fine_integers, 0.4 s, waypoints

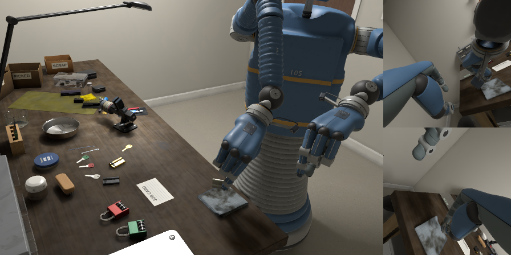R 901 -211 88, 17 -33 -93, 95 -20 24, 0, tips 30 60 197, 31 88 199, 11 73 101, -19 69 89. L 890 17 183, 38 -22 -90, -78 45 -44, 25, tips 27 -39 198, 27 -111 200, 11 -70 120, -18 -65 107. Camera 1769 -156 763, -85 -18 -49, -24 97 6
90131,-21077,8820,21763,17090,-1018,0,3010,5983,19652,3060,8833,19900,1134,7256,10052,-1923,6893,8937,89033,1651,18284,-14269,24724,-5782,2537,2654,-3924,19785,2749,-11087,19952,1091,-7017,11982,-1837,-6456,10661

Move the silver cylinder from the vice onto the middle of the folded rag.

90879,-19844,8257,21532,17347,-664,0,3196,8501,18734,3529,6239,18803,1132,7253,10062,-1923,6933,8876,88969,1687,18345,-14258,24731,-5762,2568,2652,-3933,19785,2719,-11056,19943,1076,-7018,11980,-1838,-6412,10631
